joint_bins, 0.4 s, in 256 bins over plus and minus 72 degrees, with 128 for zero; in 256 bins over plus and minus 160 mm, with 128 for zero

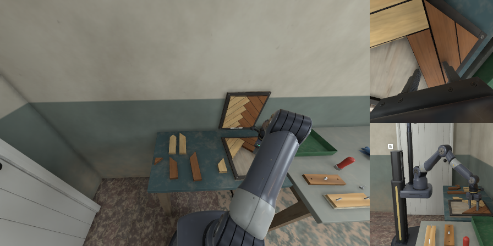R joints 38 59 63 -1 53 -82, 521 -364 41, 6 -7 -100, 70 -70 9, 59. Torso joints 500. Base. Camera 25 149 733, 75 -3 -66, -4 -100 0

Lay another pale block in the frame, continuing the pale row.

128 126 128 128 130 128 139 128 128 128 128
